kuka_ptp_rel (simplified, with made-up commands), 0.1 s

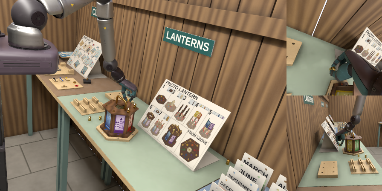R joints -23 70 -2 96 52 -29 -15, 576 127 112, 6 -2 -100, 95 -29 6, 1, tips 15 34 124, 17 57 125, 7 44 68, -9 40 60, -20 37 56. Torso joints 976. Base. Camera -32 -948 646, 51 78 -37, 86 -48 16

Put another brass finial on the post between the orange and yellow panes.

PTP_REL {A1 0.55, A2 -3.33, A3 -0.34, A4 3.48, A5 0.04, A6 -0.02, A7 0.38}
GRIP(0.0)
